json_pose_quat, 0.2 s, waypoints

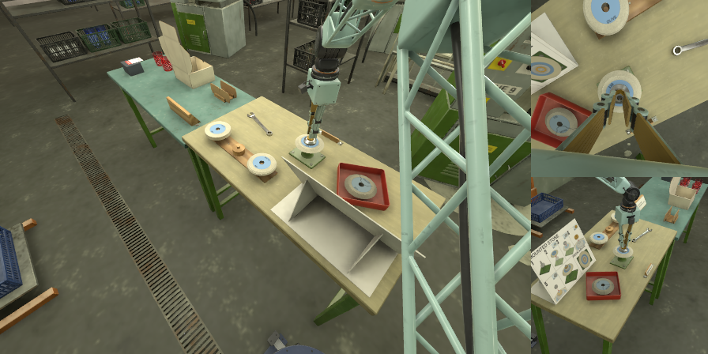R 687 646 147, 0 0 -100, 61 79 0, 18. Camera 34 265 725, 45 45 -77, 71 -70 0
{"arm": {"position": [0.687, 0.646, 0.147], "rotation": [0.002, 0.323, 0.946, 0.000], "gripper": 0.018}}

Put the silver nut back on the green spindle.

{"arm": {"position": [0.685, 0.646, 0.146], "rotation": [0.002, 0.490, 0.872, 0.000], "gripper": 0.011}}
